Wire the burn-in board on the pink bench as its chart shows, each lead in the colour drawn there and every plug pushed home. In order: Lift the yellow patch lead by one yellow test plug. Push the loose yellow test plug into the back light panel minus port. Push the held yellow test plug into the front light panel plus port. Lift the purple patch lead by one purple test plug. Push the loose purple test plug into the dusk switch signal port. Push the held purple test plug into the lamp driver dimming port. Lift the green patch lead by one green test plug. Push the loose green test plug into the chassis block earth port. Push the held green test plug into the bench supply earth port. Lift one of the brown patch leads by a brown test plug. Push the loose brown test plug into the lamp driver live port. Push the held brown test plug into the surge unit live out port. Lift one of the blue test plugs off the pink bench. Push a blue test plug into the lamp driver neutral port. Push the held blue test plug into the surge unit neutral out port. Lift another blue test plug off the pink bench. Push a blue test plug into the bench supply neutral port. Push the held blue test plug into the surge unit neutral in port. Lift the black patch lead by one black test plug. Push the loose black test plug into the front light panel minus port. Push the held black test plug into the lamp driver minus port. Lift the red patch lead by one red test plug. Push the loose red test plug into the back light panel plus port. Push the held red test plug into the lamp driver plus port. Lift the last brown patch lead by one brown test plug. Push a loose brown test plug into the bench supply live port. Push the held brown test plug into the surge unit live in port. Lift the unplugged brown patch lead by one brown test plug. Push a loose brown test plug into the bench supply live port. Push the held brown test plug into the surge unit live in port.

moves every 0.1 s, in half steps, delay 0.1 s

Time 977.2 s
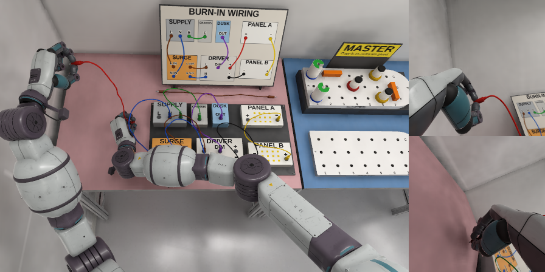C565 R449794395529571564445458572000t522548653i533567654m509570655e556731319 L422690392535565567524563426000t524455633i527430635m509444578e437750258

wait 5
R498496499 L502498501
R491482497498498499500 L506488500
R481460493496498500500e495476513 L512474502503500499500
R471426491493498502500e493460519 L526466503504498500500
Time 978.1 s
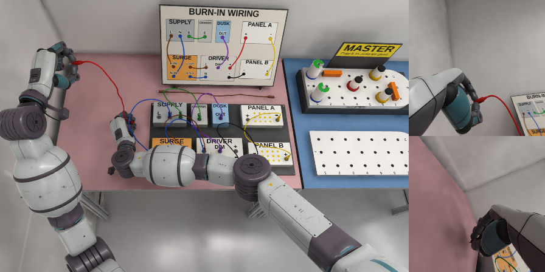C565 R448793395529571564444459572000t522548653i533567654m509570655e556730319 L422689392535565567524563426000t524455633i527430635m509444578e437749259

R467402490489496500500e494450523 L538470506504498500500
R470378489487494500500e500442528 L530480505
R479366492487494500500e507436533
R491362497485494499500e516434538
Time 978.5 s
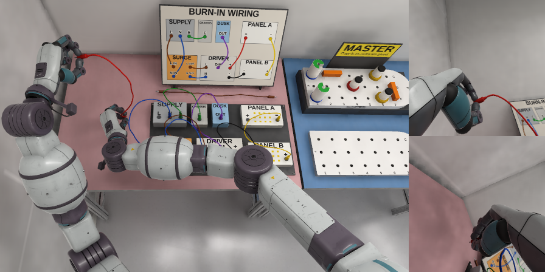C565 R442774393527575560443463573000t522548653i533567654m509570655e555721324 L428683393535563569525565428000t524455633i527430635m509444578e439749262

R504362501485494499500e524416545 L498502499t503491497i503512492
R524362505485494501500e539406551
R545366506483494500500e555426546 L508496501502500501500
R579392506481494499500 L537500505504498501500e525518507
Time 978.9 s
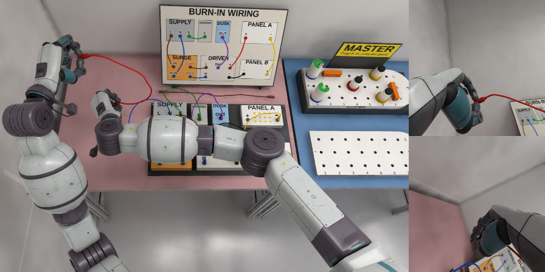C565 R442746392525581554439470573000t522548653i533567654m509570655e560704333 L428683393535563569525565428000t525455633i529431634m509444578e439749262

R608424508481494499500 L569506509504496500500
R631456514483494500500 L589504514506496500500
R641478516483496500500e638504536 L595502514506496500500
R644496513485496499500e642508527 L593506513506496500500
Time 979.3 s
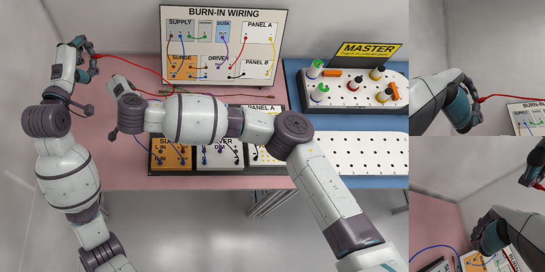C565 R461729393522586545435478573000t522548653i533567654m509570655e581699342 L439683394533561572526567431000t525455633i530431634m509444578e446754263

R643500510485496499500t499508497i500498499m500494497e641506518 L592508511506496500500
R643502510484496498500e640508509 L588506509506496500500
R643502512484496498500e638506502 L589506512507496498500
R643502512485496499500e637504493 L589508512507496498500e557528508
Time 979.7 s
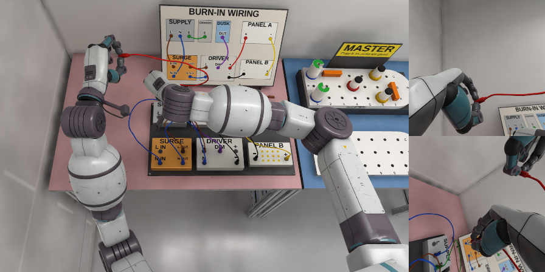C565 R490728394520590538433485572000t522548653i534567654m509570654e610701346 L458684396531558576528570435000t525456633i530431634m509444578e457760266

R643504512485496499500e635502486 L591510512506496500500e535520498
R643502512484496498500e634498477 L589506512508496501500e523514496
R643504510484496498500e632496472 L588510511508498501500e514512492
R643508510485496499500e630496465 L588518511506498500500e508512490
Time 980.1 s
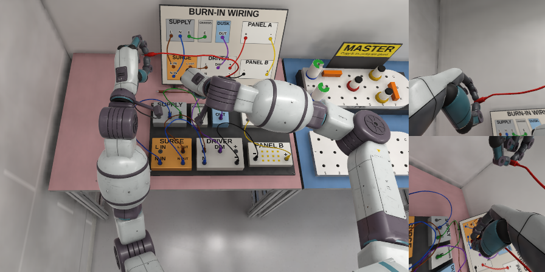C565 R518728396519593530430492571000t522548653i534567654m509570654e638701344 L476685399529554579531573439000t525456633i530431634m509444578e466765267

R643510512487496500500e627494457 L588520511506496500500e519514494
R641518512489496500500e621496449 L589526512509496499500e526516493
R639528511489498500500e616498445 L587532513509496499500e521516491
R626532510t498507498i500499500m500495498 L583538512508496501500e513514488
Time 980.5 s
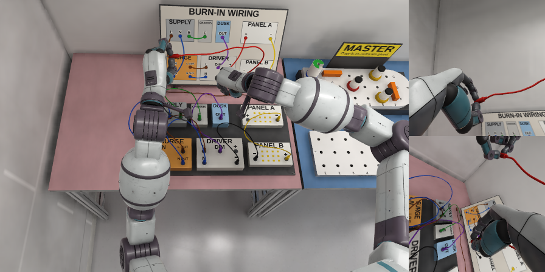C565 R547730397519595523427497569000t522548653i534567654m509570654e663700335 L494689402527549582532576444000t525456633i530431634m509444578e470768265

R607532510496500499500t498508498 L579540512506496500500e515514488
R579526506t498507498 L575548511507498498500e517516487
R554520505498500499500t498506499i499500500m500496498 L571554511507498498500e518516487
R525510503 L569560510506498500500e518518485
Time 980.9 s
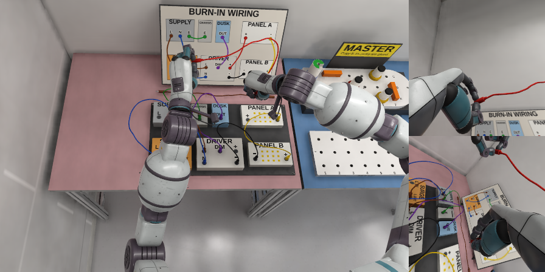C565 R569736399519596521427500568000t522548653i534567654m509570655e681700325 L510697404525545586534579449000t525456633i530431634m509444578e473771263

R508504503t498506498 L566556512506496500500e519514488
L554546509506498500500e514508492
L538534506504498500500e504504495
L518520502t503490496e497502497
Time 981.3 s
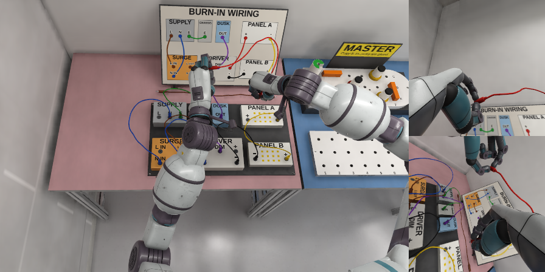C565 R572737399519596520427500568001t521548653i533567655m509570654e684700323 L523708406523541588535581453000t526456633i530431634m509444578e477774261

hold
hold
hold
hold
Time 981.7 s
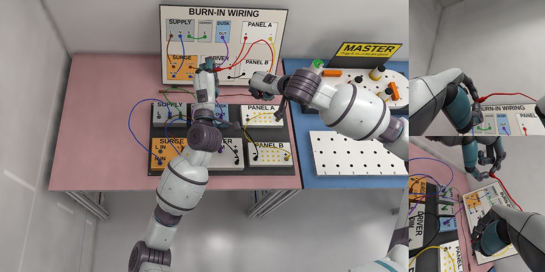C565 R572737399519596520427500568001t521548653i533567654m509570654e684700323 L525711407523540589536581454000t526456633i530431634m509444578e477774260

R498516506 L500512500e493500495
R495536513498500499500 L500522500e486500491
R492564523496502499500 L500532500e481500489
R487580529 L499532502e488504487
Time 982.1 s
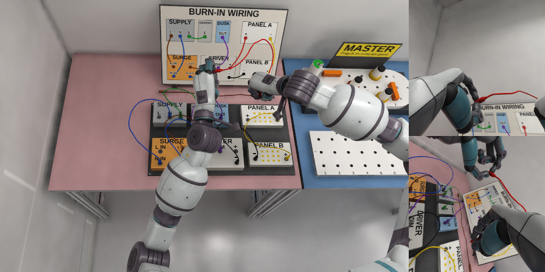C565 R572741400519596519427501568001t521548653i533567654m509570654e683701323 L525713406523541589536581454000t526456633i530431634m509444578e476774259

R486596533496502499500 L499534502e499508485
R488602532t499507498m499494498 L500534500e508512484
R491596524497502501500t499508497i500498499m499494497 L501528498e510512485
R495590513t500509497 L501528498e509512486
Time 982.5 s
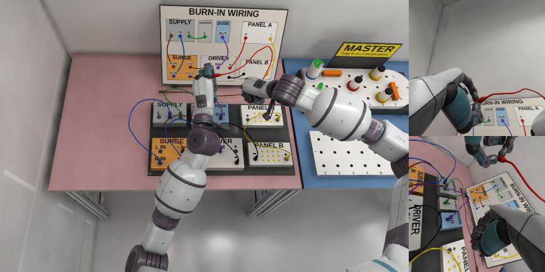C565 R569759407520597516428503569001t521548653i533567655m509570654e677708325 L525719407523540589536581454000t526456633i530431634m509444578e475775256

R499574504m500494497 L500516500
R503564499 L500506500
R504550495t499507498i500499500
R504540495t499505498m500495498
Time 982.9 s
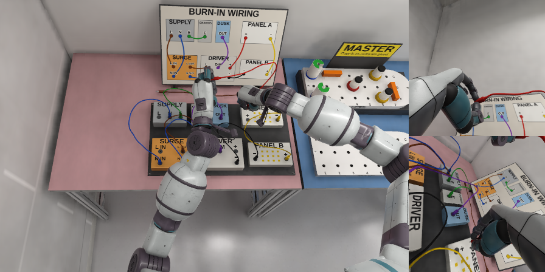C565 R569775408520597515428504570000t522548653i534567654m509570654e675715324 L525723407523540589536581454000t526456633i530431634m509444578e476777255

R501522496
R500510500i499500500
hold
hold
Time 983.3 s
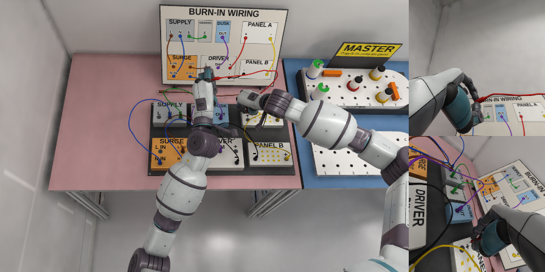C565 R570780407520597516428503570001t522547653i534567654m509570654e675717323 L525723407523540589536581454000t526456633i530431634m509444578e476777255

hold
hold
hold
hold
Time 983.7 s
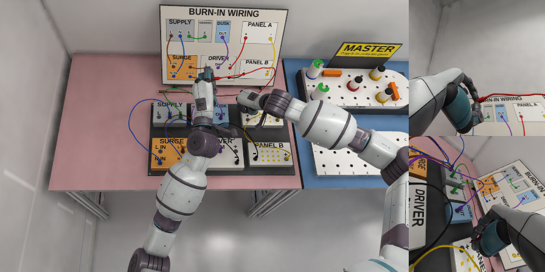C565 R569780408520597516428503570001t522547653i533567654m509570654e675717323 L525723407523540589536581454000t526456633i530431634m509444578e476777255

R507502488
R512504474497500501500
R514506467497500503500
R513506471496500505500
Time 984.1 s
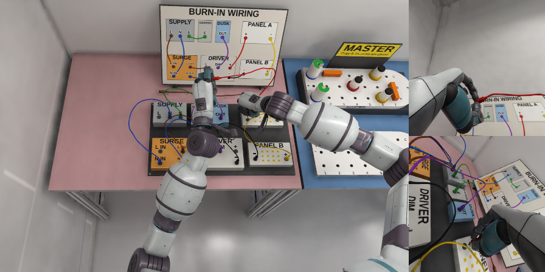C565 R571781404519597515428504570001t522547653i533567654m509570654e677717322 L525723407523540589536581454000t526456633i530431634m509444578e476777255

R510510485t500507498i500497499m500497499
R504512500
R500514504
R499514502
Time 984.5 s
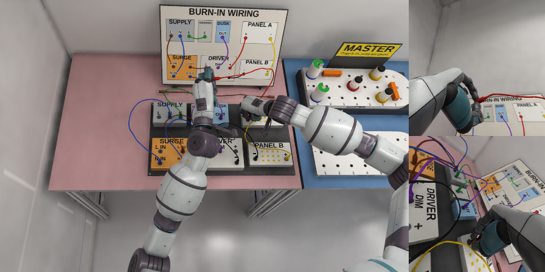C565 R572783402517598514428503570000t522548653i534567654m509570654e680718319 L525723407523540589536581454000t526456633i530431634m509444578e476777255

R500508500
hold
Lt504489496i500511494
Rt500508498m499496498
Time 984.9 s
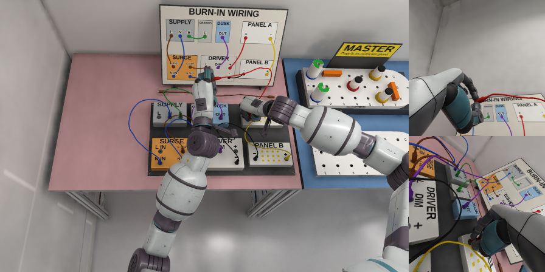C565 R572784402517598514428503570000t522548653i534567654m509570654e680718319 L525723407523540589536581454000t526456633i530431634m509444578e476777255

Rt500509497i499497498
hold
Ri499497499
hold
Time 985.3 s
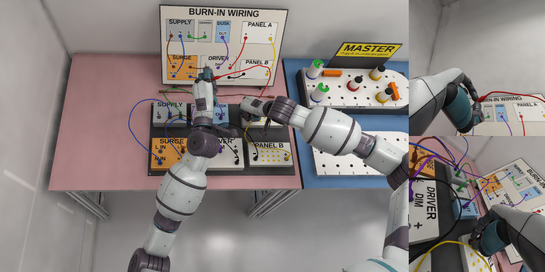C565 R572784402517598514428503570000t522549653i534566653m509570654e680718319 L525723407523540589536581454000t528455634i529431634m509444578e476777255

Rt500507498
Rt500506499i499498500m500497499
Rt500506498i499498499
R500508500t501512496i499495498m500494497
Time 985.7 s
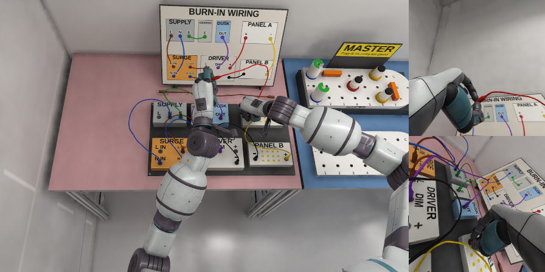C565 R572784402517598514428503570000t522549653i533567654m509570654e680718319 L525723407523540589536581454000t528455634i529431634m509444578e476777255

R502516501t502519493i498492497m500490496 Lt501489495
R503522499t502520493i498491497
R503522499m499490496
R504526500e500502500
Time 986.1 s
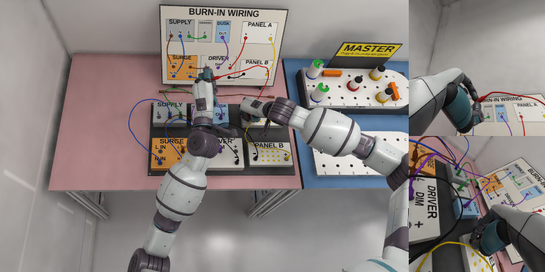C565 R572786402517598514428503570000t522550653i533566654m509570654e680719319 L525723406523540589536581454000t527455634i529431635m509444578e476777255

R504530500
R504524501
R506524502
hold
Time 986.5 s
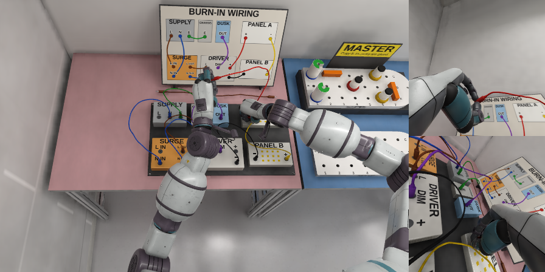C565 R573788401517598514428502570000t522551652i533563653m508569654e680719319 L525723406523540589536581454000t527455634i529431635m509444578e476777254

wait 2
R503516503
R503512503t501513495i499497498m500493497
R501510503t500499499i500507501m501502499
R500506500t500487501i500511501m501509500
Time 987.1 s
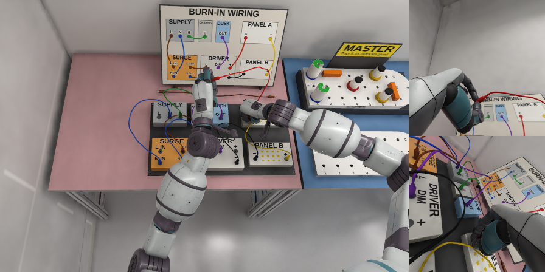C565 R573788401517598514428502570000t522552652i533564653m508569654e680719319 L525723406523540589536581454000t527455634i529431635m509444578e476777254

R500504500t499484501i502516502m501510501
R497500501t500486501i501516501m501509501
R497494501t500494500i500513501
R498494499i499509500m500501500
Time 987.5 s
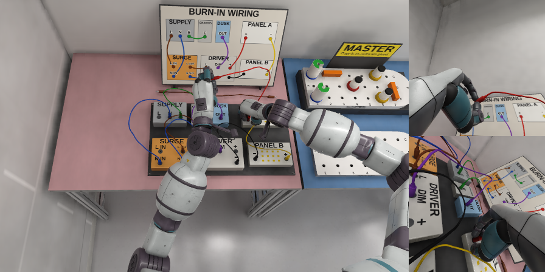C565 R573788401517598514428503570021t521537653i534577654m509580654e680719319 L525723407523540589536581454000t527455634i529431635m509444578e476777255

Ri500500501m500499500
Ri500496500
hold
hold
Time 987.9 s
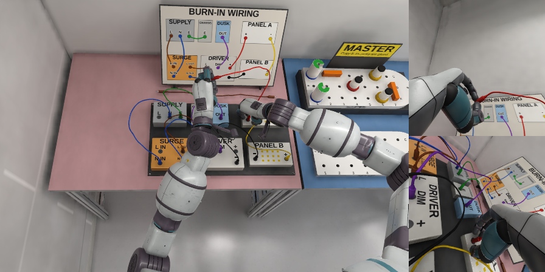C565 R573787401517598514428503570026t522536653i534583655m509581654e680719319 L525723407523540589536581454000t527455634i529431635m509444578e476777255

Ri500499500
hold
R501502498
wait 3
R494484493500502500500
R488462485497504501500
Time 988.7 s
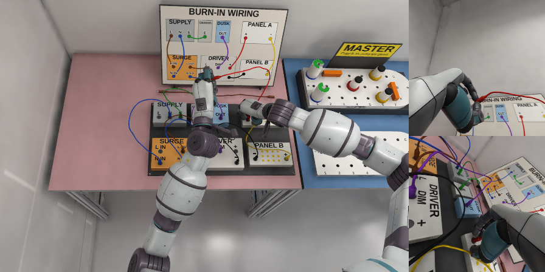C565 R573787401517598513428503570024t522535653i533580654m509581654e680719319 L525723407523540589536581454000t527455634i529431635m509444578e476777255

R483436472492514504500
R485424460484526509500 Lt500489495
R486418457478538513500e499478508
R491420460474544514500e498476512
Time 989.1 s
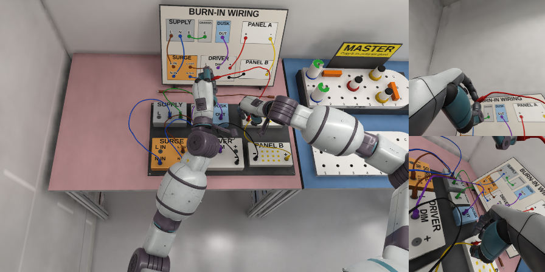C565 R569774394514599505438505578024t522535653i533580654m509580654e681717320 L525723407523540589536581454000t527455634i529431635m509444578e476777255

R488420470471546515500
R482420480468546516500t500498500i500502500m500502500
R474414497470548517500
R471414509471548515500
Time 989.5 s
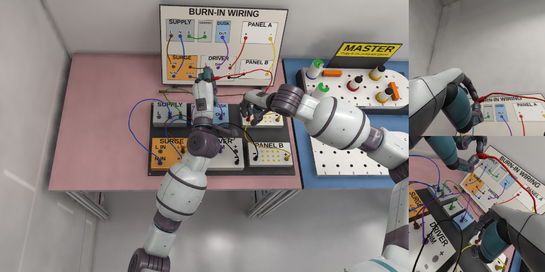C565 R566758388500599483464516592026t521535653i533581654m509581654e679713322 L525723407523540589536581454000t526455634i529430635m509444578e476777255

R469416514469548514500
R468414516469546514500e455476535
R468412516471546515500
R468412516473548516500
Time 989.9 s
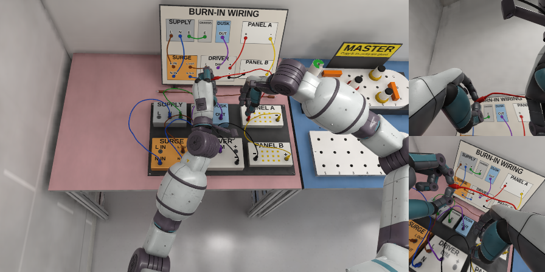C565 R559740390481592466493533594028t521534653i533582654m509582654e671710329 L525723407523540589536581454000t526455634i529430635m509444578e476777255

R469418514471548515500
R469416514471546515500
R469416514473546516500
R467418515473546516500e459474525
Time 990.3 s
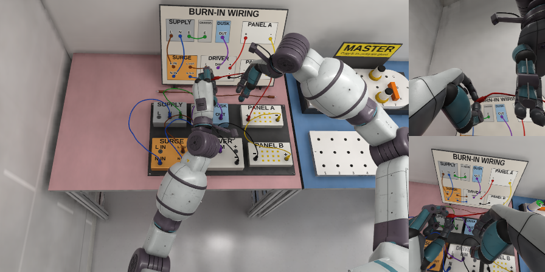C565 R551722392458581459519552583028t521533653i533582654m509582654e662706334 L525723407523540589536581454000t526455634i529430635m509444578e476777255

R462428528474544514500
R455438545476538513500
R452466561484526509500
R453492568492514505500
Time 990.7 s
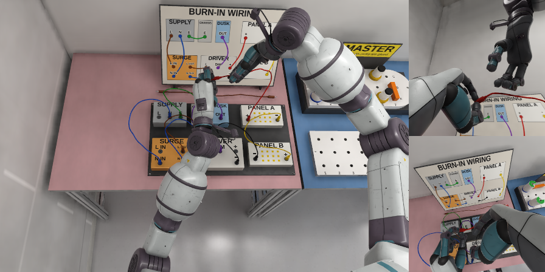C565 R543707399438569461535568565028t521533653i533582654m509582654e652701340 L525723407523540589536581454000t526455634i529430635m509444578e476777255

R465508560
R476508542
R490506522
R497502508
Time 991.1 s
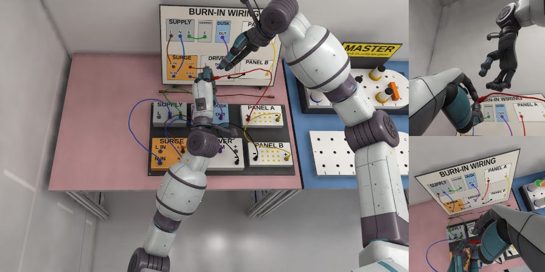C565 R536708410436567461536570562028t521533653i533582654m509582654e640698344 L525723407523540589536581454000t526455634i529430635m509444578e476777255

hold
hold
hold
R498520495501504503500
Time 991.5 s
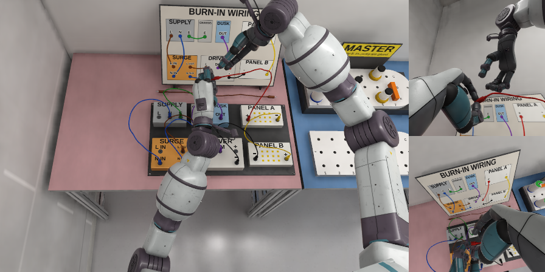C565 R536708411436567462536570562028t521533653i533582654m509582654e640698344 L525723407523540589536581454000t526455634i529430635m509444578e476777255

R493538489504506506500
R491550484504508508500
R487544484504506508500e520532486
R484538486
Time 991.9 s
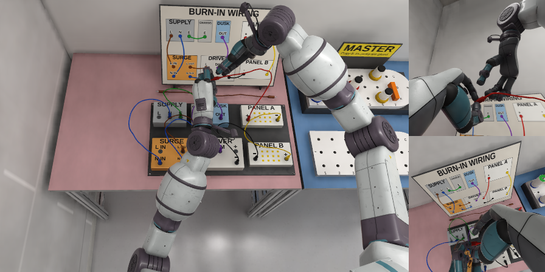C565 R534715409432565466536570562028t521533653i533582654m509582654e643704342 L525723407523540589536581454000t526455634i529430635m509444578e476777255

R484530486
R489520490
hold
hold
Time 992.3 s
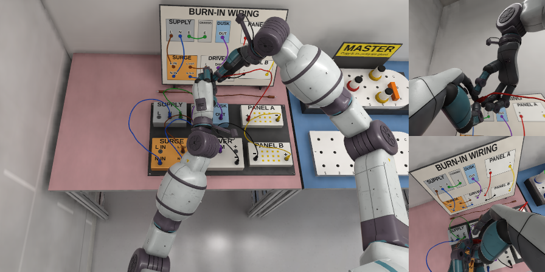C565 R531721406431565467536569562028t521533653i533582654m509582654e644708340 L525723407523540589536581454000t526455634i529430635m509444578e476777254

Rt500501500i500499500m500498500
Rt500504500i500496500m500495500
Ri500496500m500495500
Rt500504500i500495500m500495500
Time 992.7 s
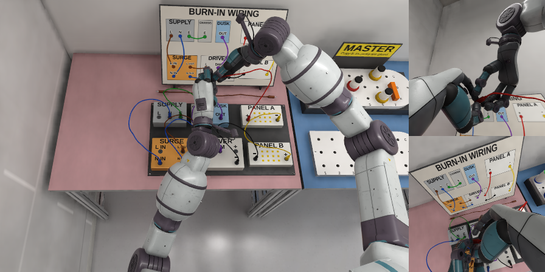C565 R532721406431565467536570562023t522536653i534580654m509579655e644707340 L525723407523540589536581454000t526455634i529430635m509444578e476777254

Rt500503500i500495500m500495500
Rt500503500i500495500m500495500
Rt500503500i500495500m500495500
Rt500503500i500495500m500495500
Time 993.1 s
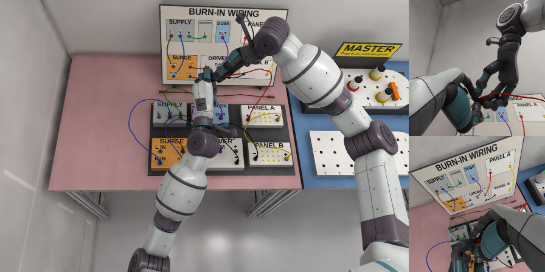C565 R532721406431565467536570562013t522540653i534574655m509573655e644707340 L525723407523540589536581454000t526455634i529430635m509444578e476777254

Rt500503500i500495500m500495500
Rt500504501i500495500m500500499
Rt500504500i500495500m500501499
Rt500505500i500496500
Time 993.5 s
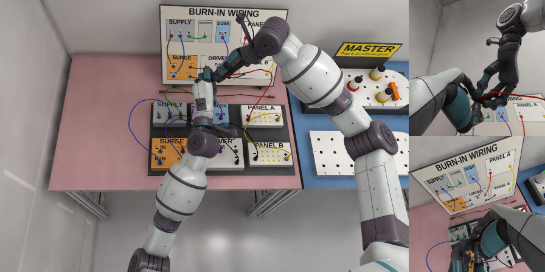C565 R532721406431565467536570562006t522543654i534568655m509571655e644707340 L525723407523540589536581454000t526455633i529430635m509444578e476777254

Rt500507499
Rt500502499
Rt500505498i499496498m500497499
Rt501508497i498494497m499495498
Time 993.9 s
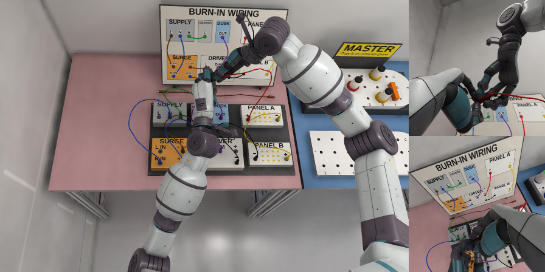C565 R532721406431565467536570562005t521544654i534567656m509572655e644707340 L525723407523540589536581454000t526455634i529430635m509444578e476777254

Rt501511497i498494498
Rt501510497
Ri499494498m500496498
hold
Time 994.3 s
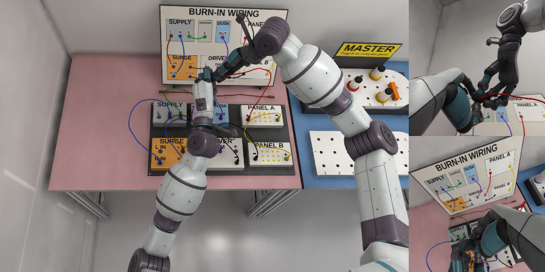C565 R532721407431565467536570562002t521546653i533566655m508571654e644707340 L525723407523540589536581454000t526455634i529431635m509444578e476777254

hold
Lt500495498i500506497
Lt500499500i500501500
Lt500501500i500499500
